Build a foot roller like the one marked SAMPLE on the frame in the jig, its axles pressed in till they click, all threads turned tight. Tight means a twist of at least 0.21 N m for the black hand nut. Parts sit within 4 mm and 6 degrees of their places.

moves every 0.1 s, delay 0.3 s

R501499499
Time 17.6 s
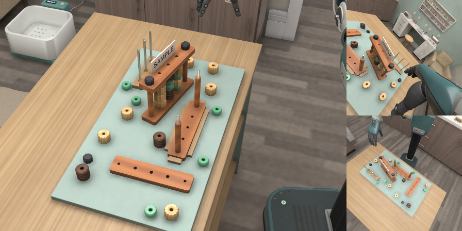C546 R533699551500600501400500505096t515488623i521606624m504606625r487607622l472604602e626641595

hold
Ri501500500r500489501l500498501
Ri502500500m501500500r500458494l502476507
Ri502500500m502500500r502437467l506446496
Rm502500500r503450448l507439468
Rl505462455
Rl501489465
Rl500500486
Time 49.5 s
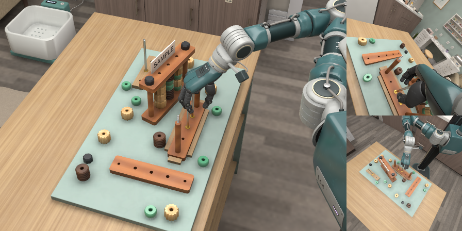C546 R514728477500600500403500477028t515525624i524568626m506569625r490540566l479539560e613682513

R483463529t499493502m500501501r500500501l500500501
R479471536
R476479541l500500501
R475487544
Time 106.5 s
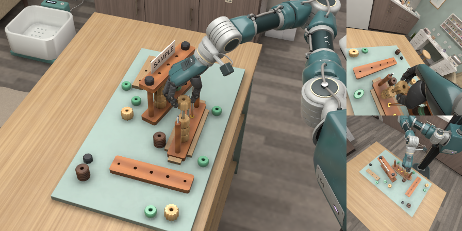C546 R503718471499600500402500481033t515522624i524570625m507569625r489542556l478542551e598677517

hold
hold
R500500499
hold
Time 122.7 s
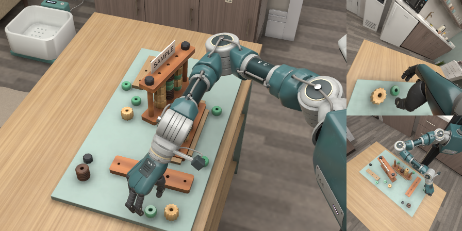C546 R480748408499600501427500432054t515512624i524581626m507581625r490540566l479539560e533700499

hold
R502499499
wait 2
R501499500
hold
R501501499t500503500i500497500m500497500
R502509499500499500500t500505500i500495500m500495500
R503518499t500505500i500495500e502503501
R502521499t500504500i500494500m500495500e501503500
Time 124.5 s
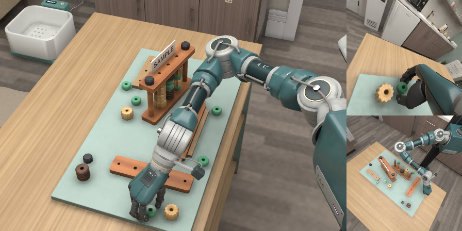C546 R480758408499600501428500431032t515522624i524568626m507569625r490540566l479539560e533703499

Rt500507499i499496499m500499499r500500499l500500499
Rt501512498i499494499m499497499r500500497l500500497
R501498499t501510498i499495499m499497499l501500497
R501490499t501510498i499494499m500496499r500500497
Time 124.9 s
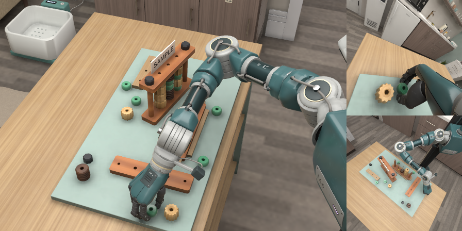C546 R480758408499600501428500431028t515522625i524565626m507566626r490540566l479539560e533703499

R501480500500501500500i499493498r500500497l501501497
R502470502500503500500t501510498m500495498
R503464504500505500500r500500497l500500498
R505458510500507500500t501511498r499500497l500500498
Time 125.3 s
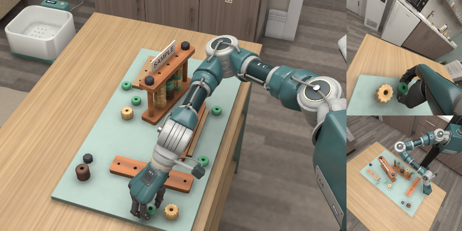C546 R480756408499600501427500431026t515524624i524564626m506566626r491540563l480539557e533703499

R507454518500508500500l500500498
R511455526500508500500r500501497l500501498
R514458533501508500500t502513497i499493498r500501498
R515464539501508500500m500495498l500501499
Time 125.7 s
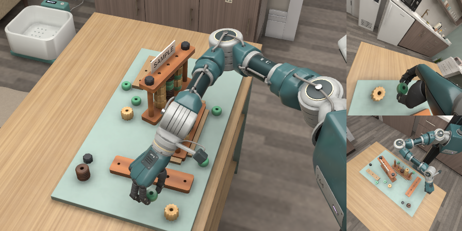C546 R481741412499600500422500437026t515523625i524564626m506565625r490540559l479539553e535698501

R516468543500508500500r500501499l500501499
R518474546500509499500t501513497
R519478548500509499500r500501499l500501499
R519482549500508500500
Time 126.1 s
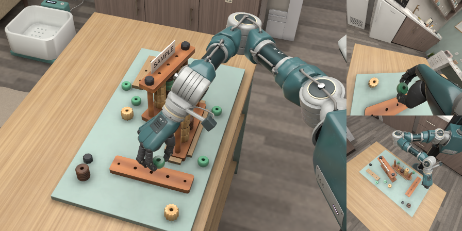C546 R487724426499600501415499447026t515524624i524564626m506565625r490541557l479541552e546690509

R519484550501508500500e560487511
R519484550501509500500
R519485550500509499500
R519487551500508499500
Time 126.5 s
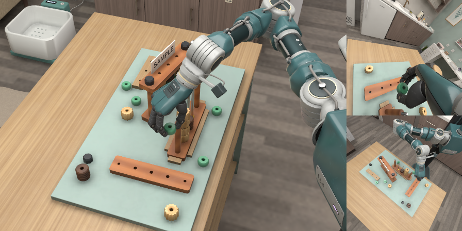C546 R494716447499600500409499458026t515524624i524564626m506565625r490542556l478542551e568682517

R519490550500508500500
R517500545501508500500
R514510538501507500500e535499492
R509519524501506500500e524501494
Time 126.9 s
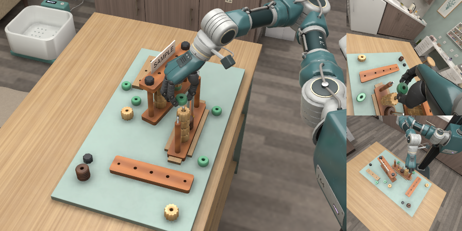C546 R502710468500600500405500469026t515524624i524564626m506565625r490542556l478542551e591678518

R505522512500505500500e514502496
R502515503e507499498
hold
hold
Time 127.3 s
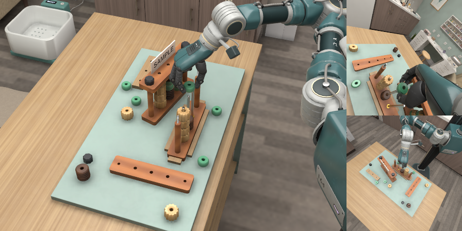C546 R507715482499600500402499479026t515524624i524564626m506565625r490542556l478542551e607678515

hold
R500500499
hold
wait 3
R499500498
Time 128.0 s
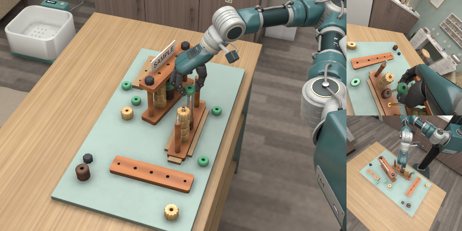C546 R507718483500600500402500480026t515524624i524564626m506565625r490542556l478542551e608677514

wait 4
R499501498
R498504498
R498505498
R499505498
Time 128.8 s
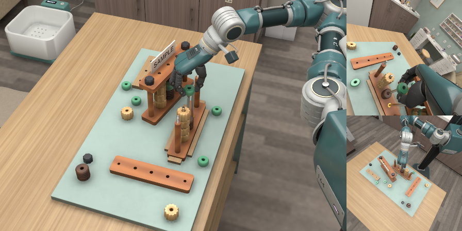C546 R507718482500600500402500480026t515524624i524564626m506565625r490542556l478542551e608677515

R500505498
R500506499
R500505499
R500505499
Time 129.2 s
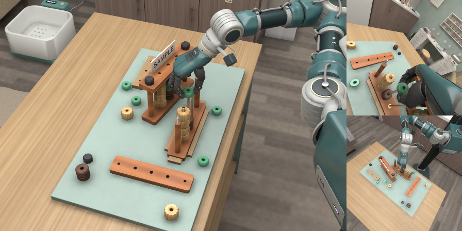C546 R506720482500600500402500480026t515524624i524564626m506565625r490542556l478542551e607677515

R500499499
hold
R500497499
hold
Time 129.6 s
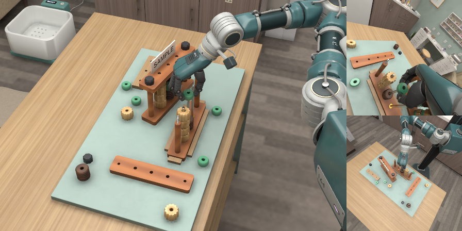C546 R506723482500600500402500480026t515523624i524564626m506565625r490542556l478542551e607677515

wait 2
Rt502513497r499501500
R500501499
R500502499
R500503498
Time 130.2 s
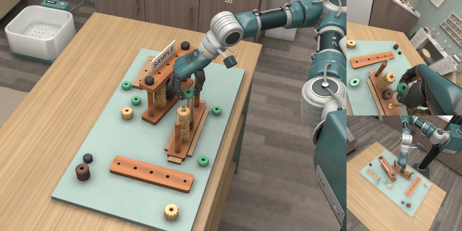C546 R506722482500600500402500480026t515523624i524564626m506565625r490542556l478542551e607677515

R500503498501501500500
hold
hold
hold
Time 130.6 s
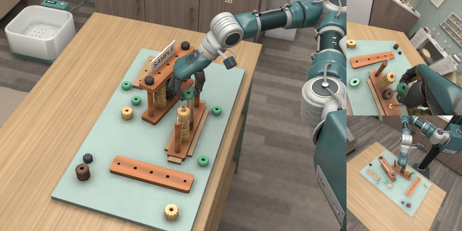C546 R506723482500600500402500480026t515523624i524564626m506565625r490543556l478542550e607677515

hold
hold
R500500498
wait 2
R500515499
R500530499
R500535499
R500531499
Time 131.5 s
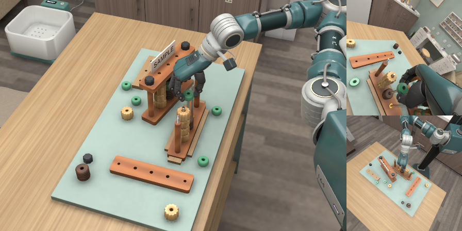C546 R506723482500600501402500481026t515523624i524564626m506565625r490543556l478542550e607677515

R500525499e496504501
R500520499500500500500e496504501
R500511499
hold
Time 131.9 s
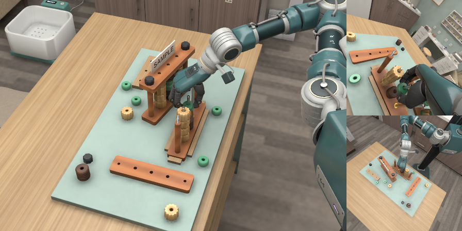C546 R506736482500600501402500481026t515523624i524564626m506565625r490543556l478542550e606675515

hold
hold
hold
hold
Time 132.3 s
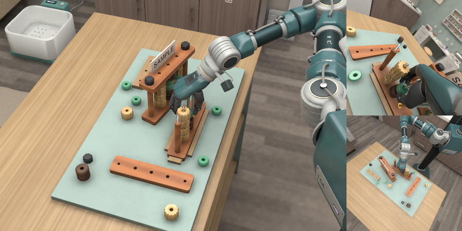C546 R506741482500600501402500481026t515523624i524563626m506565625r490543556l478542550e606676515

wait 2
Rt501507499i499496499m500498499
R500499499t500499500i500499500m500499500
Ri500501500m500501500
Rt500499500i500502500m500502500
Rt500499500i500503500m500503500
Rt500498500i500503500m500503500
Rt500495500i500509500m500507500r500500503l500499503
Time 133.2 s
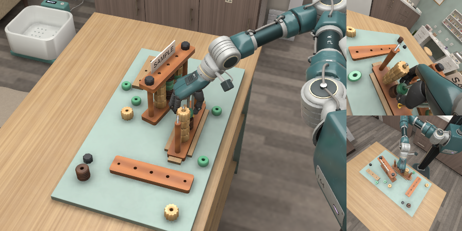C546 R506741482500600501402500481028t515521625i524564626m506565625r490543556l478542550e606676515

Rt500497500r500499504
Rt500500499r501497505l501498506
Rt500502500r500498505l500499503
R501497499r500500504
